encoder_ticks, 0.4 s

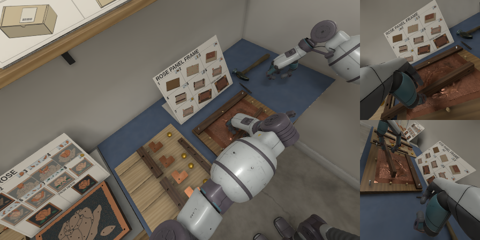R joints 33 32 -6 88 63 -86 -50, 681 -346 905, 0 0 -100, 53 85 1, 11, tips 24 36 133, 26 81 135, 8 54 93. L joints 59 33 -80 119 15 -94 94, 558 7 894, 5 -4 -100, -97 -25 -4, 27, tips 22 -34 153, 30 -82 155, 6 -82 155. Torso joints 557. Base. Camera 341 328 1607, 52 -16 -84, -52 -84 -16
2427,2416,1985,3049,2769,1074,1474,11,24,36,133,26,81,135,8,54,93,2719,2422,1135,3401,2215,974,3118,27,22,-34,153,30,-82,155,6,-82,155,557,0,0,2048

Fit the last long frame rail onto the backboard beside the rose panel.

2427,2416,1985,3049,2769,1074,1474,11,24,35,133,26,81,135,8,54,93,2703,2419,1125,3378,2194,998,3122,26,22,-35,153,30,-81,155,6,-81,155,557,0,0,2048
